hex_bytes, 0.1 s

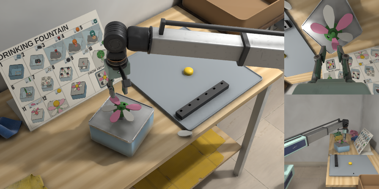R -76 936 909, 0 100 0, -92 0 -39, 33. Base. Camera 1109, 0 72 69, 100 0 0

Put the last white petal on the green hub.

84B72A8157FE7FE9B5B2D800800800
